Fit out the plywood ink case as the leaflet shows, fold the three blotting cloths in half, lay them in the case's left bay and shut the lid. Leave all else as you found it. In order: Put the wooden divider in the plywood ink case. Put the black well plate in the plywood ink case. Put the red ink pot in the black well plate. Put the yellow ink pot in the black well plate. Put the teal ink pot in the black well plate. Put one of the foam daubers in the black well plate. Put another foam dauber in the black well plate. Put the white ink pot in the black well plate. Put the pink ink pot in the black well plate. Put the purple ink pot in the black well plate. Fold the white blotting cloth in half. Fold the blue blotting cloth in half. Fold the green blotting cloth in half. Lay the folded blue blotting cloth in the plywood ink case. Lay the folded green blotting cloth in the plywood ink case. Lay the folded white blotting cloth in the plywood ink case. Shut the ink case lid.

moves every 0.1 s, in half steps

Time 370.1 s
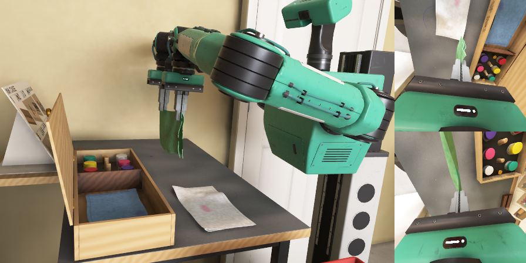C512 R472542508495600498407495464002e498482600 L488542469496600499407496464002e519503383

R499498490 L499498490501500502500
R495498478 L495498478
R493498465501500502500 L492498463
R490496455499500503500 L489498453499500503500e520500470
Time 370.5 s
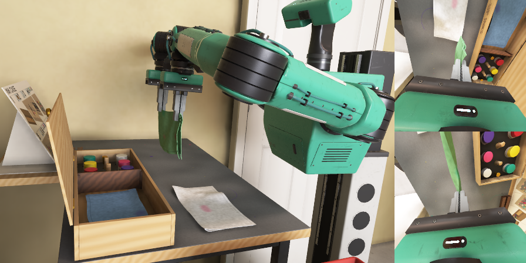C512 R471542504495600498407495464002e496481596 L486542465496600499407495464002e521504380

R487496447 L487496447
R485496442499500503500e482490443 L486494444
R485498440e482492438 L485496440499498503500
R485496440e482496438 L484496438
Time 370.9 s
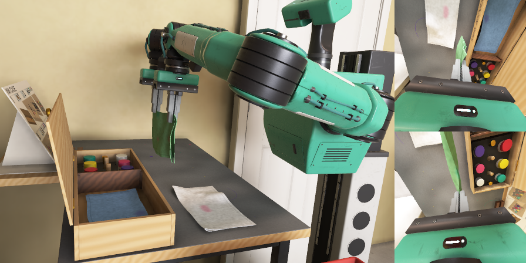C512 R468541492494600498407494464002e493479584 L483542453494600498407494464002e527504373

R485496442499500503500e483500440 L485496440
R485496442e485500440 L483496442499500503500
R485496442499498503500e487502439 L483496442
R483496442499498503500 L483496442
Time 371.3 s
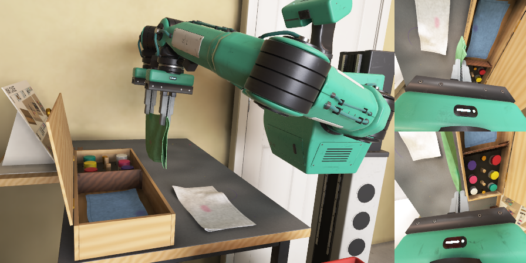C512 R464541480493600498407493464002e490479572 L479541440493600498407492464002e533506366

R483496442499500503500 L483496442499500503500
R482498443 L483496442
R480498444499500503500 L482496443499500503500
R480498444 L478496444499500503500
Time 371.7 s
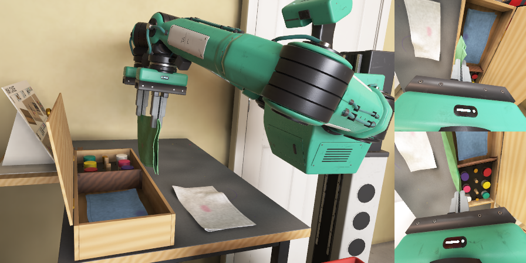C512 R460540467492600497407492464002e488480559 L475541428492600497407491464002e538508360

R478498446497500505500 L476498445497500503500
R475498447e499508439 L475498447497500505500
R473498448497500505500 L473498448
R470498447497500505500 L471498449499500504500e513500489
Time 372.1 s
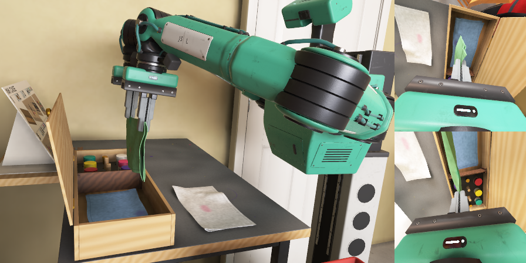C512 R455540455490599496407489464002e488482547 L470541416489599496407489464002e541509357

R468498445497500505500 L470498445497500505500
R468500445497500505500 L467496443
R465500444 L463500443497500505500
R461502443497500505500 L461500443
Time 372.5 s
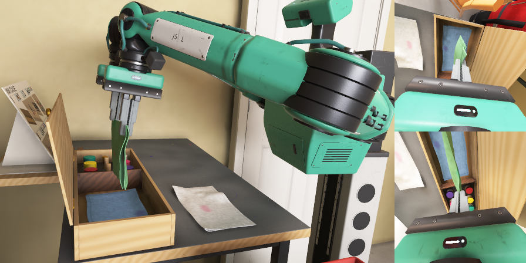C512 R447541443488599495408487464002e488486533 L462541403487599495408486464002e544510355

R461502452 L463500451497498505500
R467502462498500507500 L467500462497498505500
R471500476 L471502476497500505500
R474500485 L474502485
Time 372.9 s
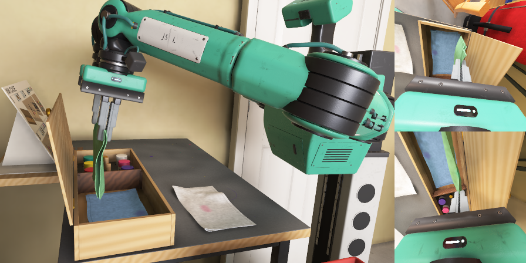C512 R440541434485599494408484464002e490491521 L455542394484599494408483464002e543511355

R480502490499500503500 L480500490499500503500
R485502492 L485500492
L492498496
R501498502 L498498501
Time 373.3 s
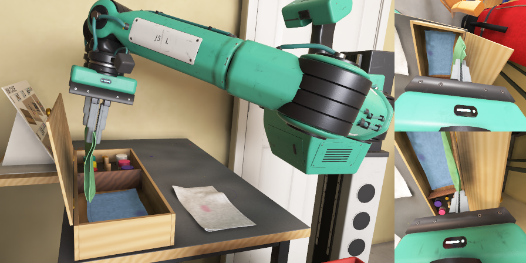C512 R436542431484599494408483464002e491493517 L451543392484598494408482464002e542511356

R501498504
hold
hold
hold
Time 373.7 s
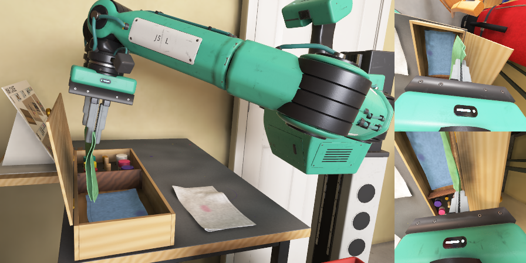C512 R436542431484598494408483464002e491493517 L451543392483598494408482464002e541511357

hold
R504498505 L502496506
hold
R502498506 L502496506
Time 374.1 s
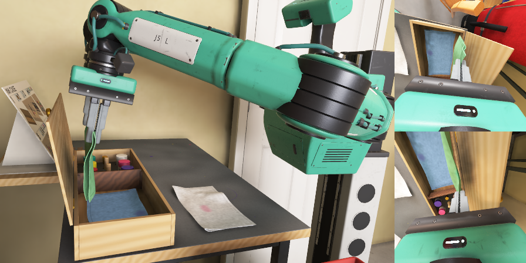C512 R436542432484598494408483464002e491493517 L451542392483598494408482464002e541511357

hold
hold
hold
hold
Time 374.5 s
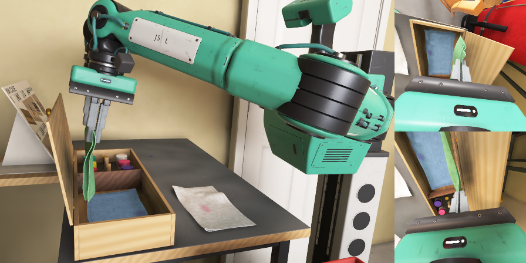C512 R436542432484598494408483464002e491493517 L451542392483598494408482464002e541511357

hold
hold
hold
hold
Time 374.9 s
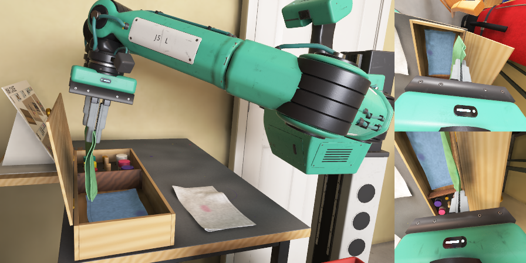C512 R436542432484598494408483464002e491493517 L451542392483598494408482464002e541511357

hold
hold
hold
R503502503 L501502504
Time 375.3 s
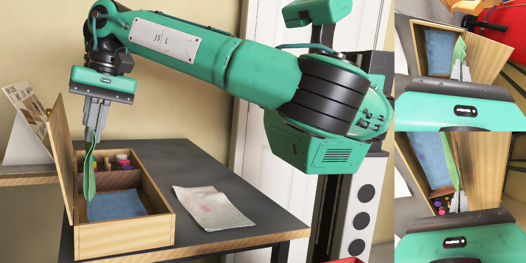C512 R436542432484598494408483464002e491493517 L451542392483598494408482464002e541511357

R501508504e502504493 L501508504
R501514504 L501516502
R501518502 L500520500
R499524503 L498524501
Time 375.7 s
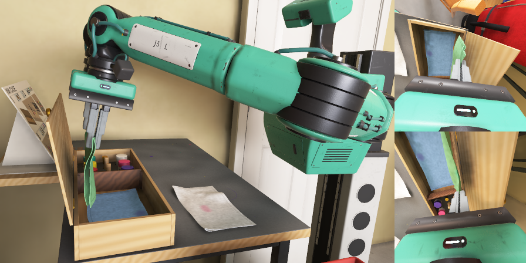C512 R436545432484598494408483464002e491494517 L451546392483598494408482464002e541513356

R497526503 L496526501e493504504
R494526502 L494526502e493506504
R494526500 L492522501
R491526499 L491526499
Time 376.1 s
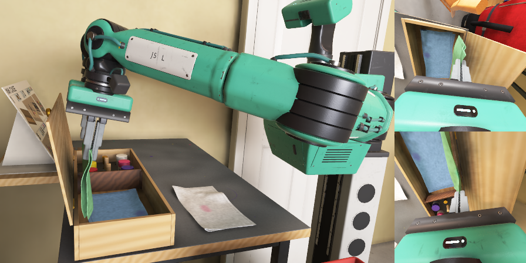C512 R434551431484598494408483464002e490497517 L449551392484598494408482464002e541514356

R489528497 L488528495
R489524499 L489524497500502500500
R494522500500500500500 L494522500499502498500
R506520504 L506518504499500498500
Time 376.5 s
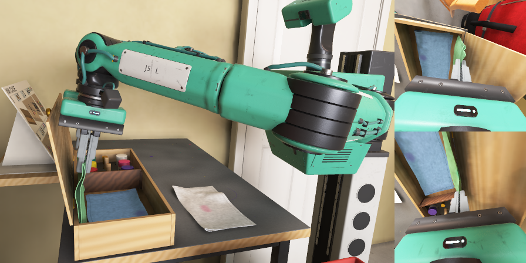C512 R432557431484599494408483464002e490502514 L447557391484599494408483465002e540517357

R517518507502500499500 L515516508
R523514512 L522514510
R525514511e495498512 L525514511
R525512513e495492516 L525514511
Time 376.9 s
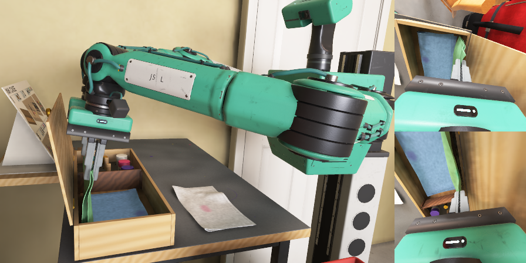C512 R435561432484599495408484464002e488501518 L450561392485599494408483464002e542519355

R527514512 L527514512
R527514512 L526514510
R526516510 L526514510
R525516511499500498500 L525516511
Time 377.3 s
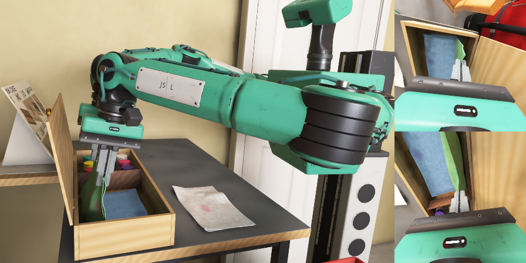C512 R441564434484599495408484464002e487499522 L456565394484599494408483464002e545521353

R525516511 L525516511
R525516511 L523518512
R525518511 L523518512
R523518512 L522518510
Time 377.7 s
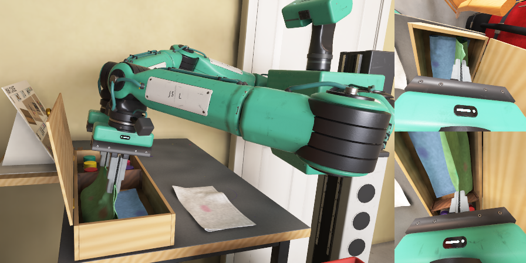C512 R445568436485599495408484464002e485499526 L460569396485599494408484464002e547523351

R522520510 L521518508
R522520510 L522518510e507502496
R522520510 L522520510
R520518510e498502507 L522518510
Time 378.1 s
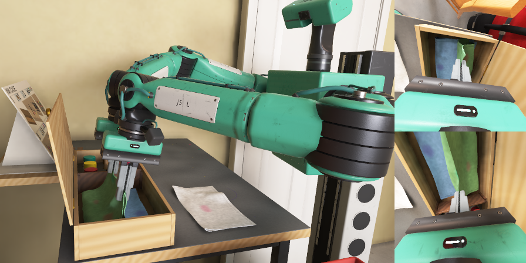C512 R450573437485599495408484464002e484500528 L464573398485599494408483464002e550523349

R520520510e499500503 L522520510
R520520508 L520522508
R521522508 L520522508
R520522508 L520520508
